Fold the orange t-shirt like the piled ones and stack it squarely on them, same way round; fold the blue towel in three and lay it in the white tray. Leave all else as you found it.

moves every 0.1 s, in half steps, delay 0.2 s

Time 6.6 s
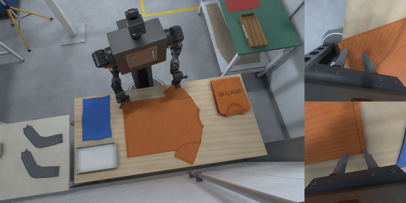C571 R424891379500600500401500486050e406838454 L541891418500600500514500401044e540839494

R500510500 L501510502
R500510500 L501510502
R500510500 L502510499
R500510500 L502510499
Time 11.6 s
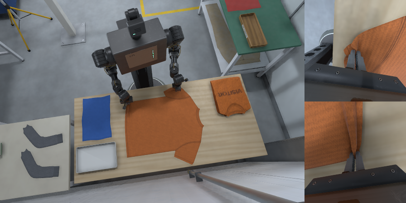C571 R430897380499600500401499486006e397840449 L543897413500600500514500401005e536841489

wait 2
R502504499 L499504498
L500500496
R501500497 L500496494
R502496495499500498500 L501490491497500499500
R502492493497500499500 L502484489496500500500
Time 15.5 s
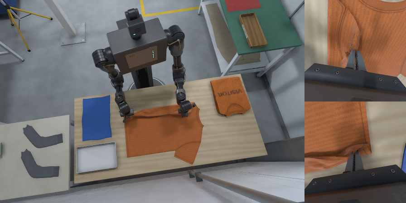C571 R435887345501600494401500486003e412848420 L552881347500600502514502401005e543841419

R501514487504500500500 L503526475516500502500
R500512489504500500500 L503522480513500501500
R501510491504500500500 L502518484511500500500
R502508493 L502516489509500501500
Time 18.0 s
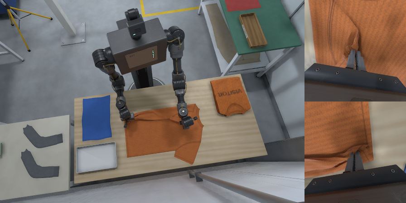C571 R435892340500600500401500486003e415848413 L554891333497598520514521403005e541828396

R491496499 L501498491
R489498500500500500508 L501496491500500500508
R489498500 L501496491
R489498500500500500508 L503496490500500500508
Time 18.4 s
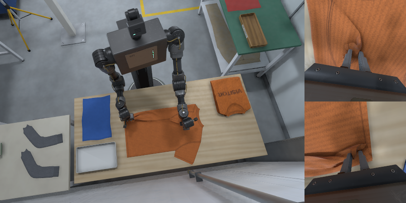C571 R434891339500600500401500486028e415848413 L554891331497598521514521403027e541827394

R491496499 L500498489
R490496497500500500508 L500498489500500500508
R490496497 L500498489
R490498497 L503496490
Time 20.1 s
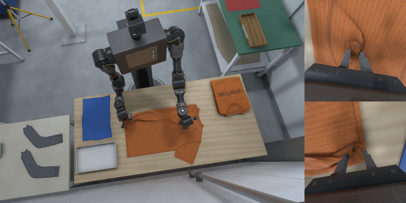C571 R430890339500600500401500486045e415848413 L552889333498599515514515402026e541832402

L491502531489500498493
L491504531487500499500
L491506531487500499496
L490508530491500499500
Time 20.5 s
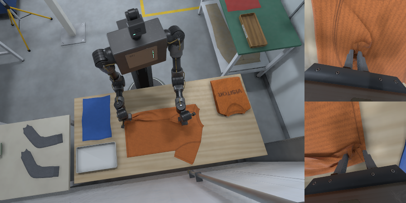C571 R430890339500600500401500486045e415848413 L551889339499600507514507401012e540838413

L492510523493500498500
L495518515
L497524510
L498522505
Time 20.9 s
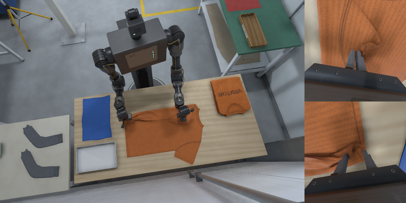C571 R430890339500600500401500486045e415848413 L549891344500600500514500401006e539842420

L498514501
L499506498
L500502494
L499500487
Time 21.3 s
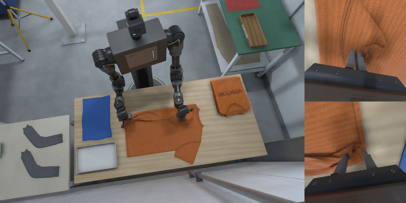C571 R430890339500600500401500486045e415848413 L549895345500600500514500401006e538842421

L498500484
L497500480
L497500475
L498498473
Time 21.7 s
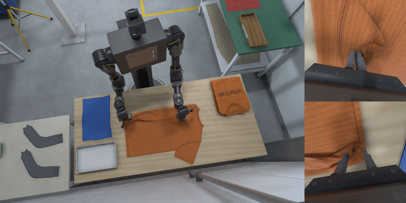C571 R430890339500600500401500486045e415848413 L548895342500600500514500401006e537841418

L499498475
L497500475
L496500474
L496500474
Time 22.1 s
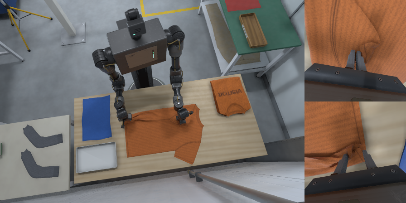C571 R430890339500600500401500486045e415848413 L548895337500600500514500401006e537839413

L499498475
L498500477
L498498479
L497500486
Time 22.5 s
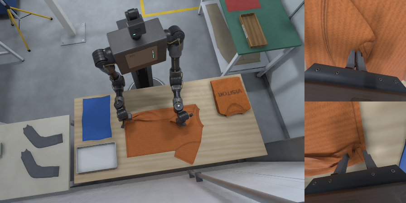C571 R430890339500600500401500486045e415848413 L547895332500600500514500401006e536836408

L499500492
L500500496
hold
L500500500
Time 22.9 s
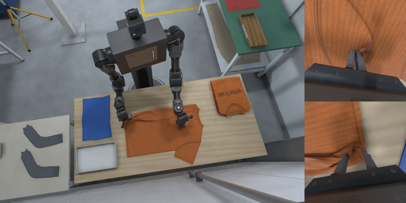C571 R430890339500600500401500486045e415848413 L547895330500600500514500401006e535835405

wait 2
R501498502500500500497 L502500499
R503496503 L506500498
R507494508500500500491 L510500494498500501500
R511492511500500500485 L515500490
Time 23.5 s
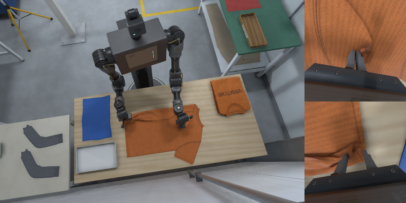C571 R431890339500600500401500486042e415848413 L547895329500600500514500401006e536835405

R514490514 L520498486496500500500
R515490516500500500492 L523498482493500498500
R515494518 L523500482493500498500
R516498520500500500494 L522500479493500498500
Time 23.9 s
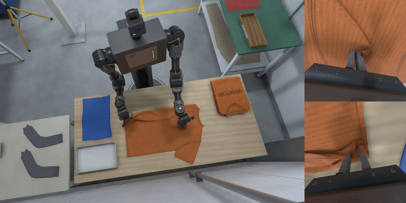C571 R433888341500600500401500486019e415848415 L551895327500600497514497401006e536834404

R519500521 L517498476493500498500
R521502522500500500495 L514500475493500498500
R519506521 L513500473491500499500
R513510518 L513498473491500499500
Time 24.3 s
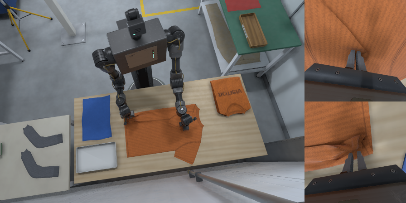C571 R437888345500600500401500486006e415848418 L555895322501600493514492401006e537832401

R506512510 L512498474491500499500
R504516505 L509500473491500499500
R501520502 L511500472491500499500
R498520501 L510500470490500497500
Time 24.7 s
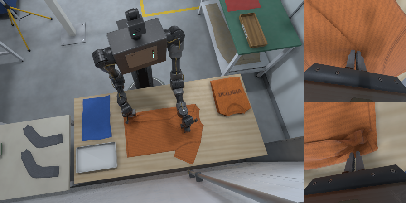C571 R439890348500600500401500486006e413848420 L557895317502599487514487402006e537830398

R498516501 L508500476490500497500
R500510500 L505500481493500498500
L506498487494500500500
R500502496 L503498492
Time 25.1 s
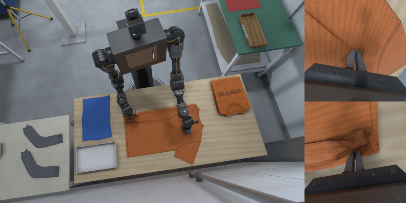C571 R438894348500600500401500486006e412848420 L559895312503598481514481403006e537829396

R498500490 L501498497
R499500485 L499492498497500499504
R498500484 L499484498
R498500479 L498478501497500499508
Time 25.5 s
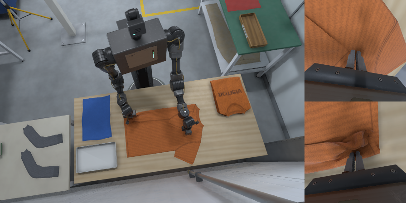C571 R438894346500600500401500486006e412848419 L559894311503598479514479403006e537829396

R498500477 L498472501496500500500
R498500477 L496470500496500500504
R498500477 L496468500496500500500
R498500477 L496466500496500500504
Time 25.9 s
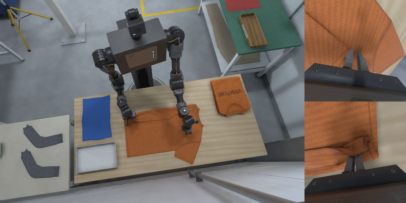C571 R438894342500600500401500486006e414848415 L559889311503597476514476404018e537830398

R498500477 L496466500496500500500
R498500477 L496466500496500500504
R498500477 L496466500496500500500
R498500479 L496468500496500500503
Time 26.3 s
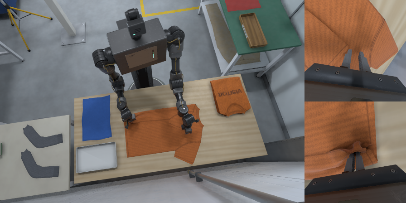C571 R438894338500600500401500486006e414848411 L558882311504596473514473405026e536832400

R499500481 L496470500496500500500
R498500484 L496474500496500500500
R498500490 L497480499
R500498494 L500488500
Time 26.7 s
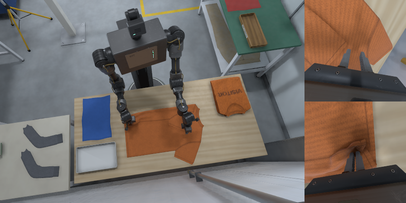C571 R437894334500600500401500486006e415848407 L557876311504595470514470406029e536832401

L500494500
R499500498
hold
hold
hold
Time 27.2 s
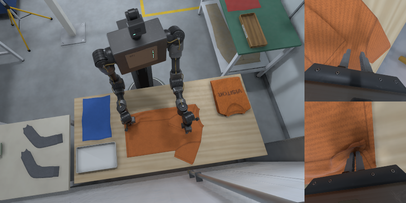C571 R437894333500600500401500486006e415848406 L557875311504595470513470406029e537832401

R499500498
R498500494
R495500487
R491500482
R488502475
R487502471
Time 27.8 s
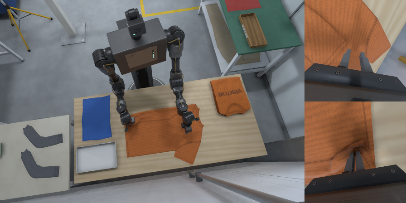C571 R436894331500600500401500486006e415848405 L557875311504595470514470406029e537832401

R488500468
R489500470
R489500470
R489500470498500501500
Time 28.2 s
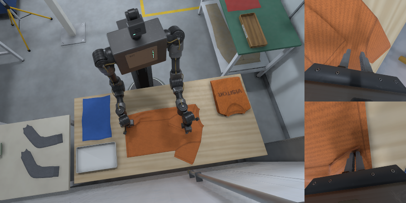C571 R434895325500600500401500486006e416847399 L557875311504595470513470406029e537832401

R490500468
R492500467496500500500
R494500468496500500500
R495500470496500500500
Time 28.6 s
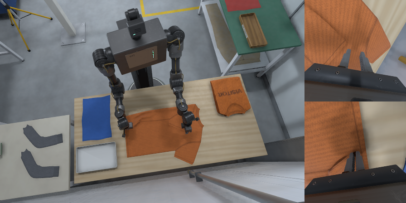C571 R432895319500600499401500486006e415846394 L557875311504595470513470406029e536832401

R494500474496500500500
R496500478496500500500
R498500484496500500500
R500498489
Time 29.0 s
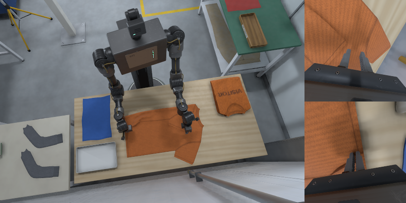C571 R431895314500600497401500486006e414846391 L557875311504595470514470406029e536832401

R500498496
R499496498498498501500
R499494498498496501500
R500492496497492499500
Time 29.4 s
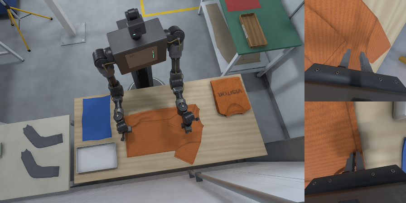C571 R431895312501600495401500486006e414846390 L557875311504595470514470406029e537832401

R502486493497490499500
R501484491496488500500
R501480491494484502500
R503478490494480502500
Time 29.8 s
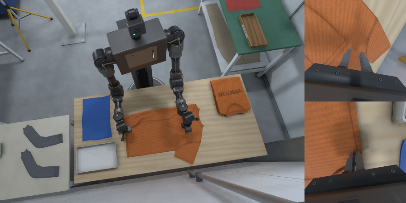C571 R431893311501600493402500481006e415845390 L557875311504595470513470406029e537832401

R502476489494478502500
R502476489494476502500
R500478489494476502500
R501480491494474502503
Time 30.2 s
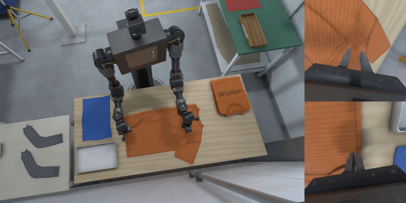C571 R431888308501599489406497467006e416845389 L557875311504595470513470406029e537832401

R501480491494472502500
R502480493494472502506
R502482493495472504500
R502482493495470504503
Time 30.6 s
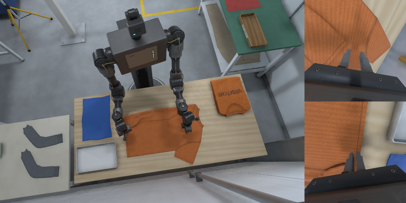C571 R431884307502599486413495451012e417845388 L557875311504595470513470406029e537832401

R502484493495468504500
R502484493496468506504
R500484494494466507500
R500484494494464507503
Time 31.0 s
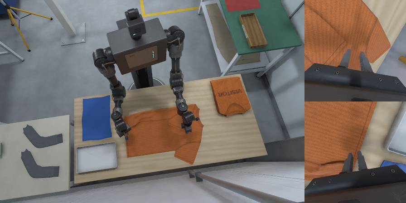C571 R432881305503598483426490434019e419845388 L557875311504595470513470406029e537832401

R500484496494464507500e518496495
R500486496497464508504
R502486495497464508500
R500490496495464508500
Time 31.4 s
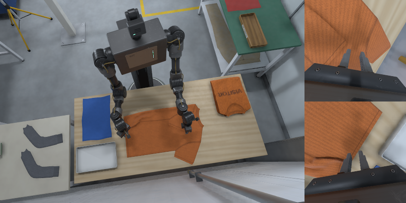C571 R432878304503598479444484418026e422844387 L557875311504595470513470406029e537832401

R501490497494466507500
R499492498496470506503
R499492498498476505500
R500496500498482505500
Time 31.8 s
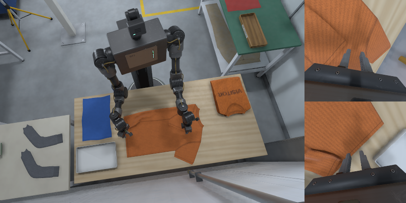C571 R432876303503597477466479408029e424844386 L557875311504595470514470406029e536832401

R500498500499488503500
R500498500498492501500
R500498500500496500500
hold
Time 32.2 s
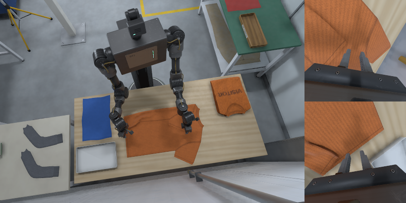C571 R432875303503597476478477405029e424843386 L557875311504595470514470406029e536832401

hold
R502500499 L501500502
R503500503 L503500507 B502500498
R505500507500498500500 L506500515499498498500 B504500494
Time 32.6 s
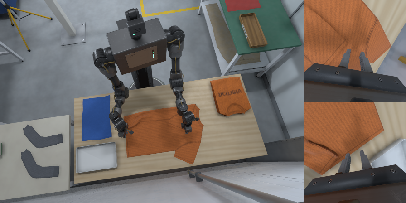C571 R432875303503597476479477405029e425843386 L557875311504595470513470406029e536832401

R507500512 L508500521 B507500489
R508500516500496500500 L508500527500496500500 B510500484
R512500519500496500500 L511500534 B512500481
R516502520500496500500 L514502542500496500500 B513500480
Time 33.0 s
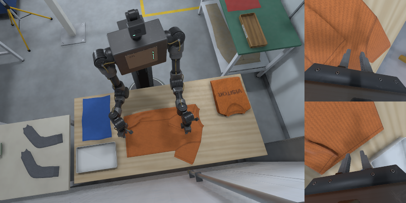C571 R430874304503597476478477405029e425844386 L555874309504595469512469406029e537835400

R525500520500494500500 L521502550500494500500 B513500480
R529500519500492500500 L528500551500492500500 B513500480
R532500518500492500500 L530500551500492500500 B512500481
R530500512500492500500 L529500542500492500500 B511500484
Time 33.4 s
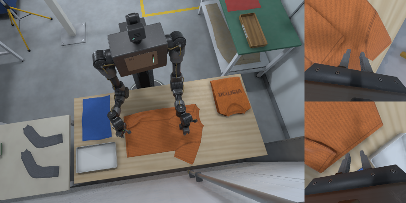C571 R427875304503597476476477406029e425844387 L553875308503595469510469406029e538839399

R529500508500494500500 L528500539500492500500 B508500488
R527500503500494500500 L524500529500494500500 B505500492
R523500500500494500500 L522500524500496500500
R520498497 L519498516500496500500
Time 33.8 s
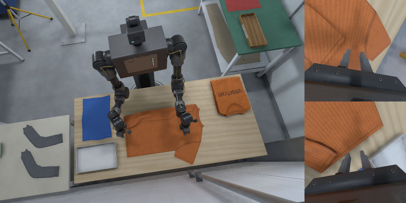C571 R429875304502597476476477406029e425844387 L554875308504595469511469406029e540841399

R516498496500496500500 L518500513500496500500
R511500496 L512500508
R506500498
hold
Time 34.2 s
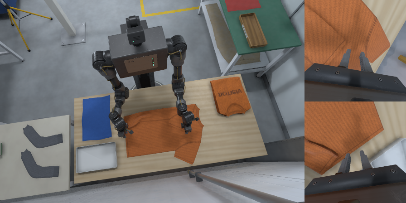C571 R432875303503597476479477405029e425844385 L557875311504595469513469406029e541842401

hold
hold
hold
Re487504505
hold
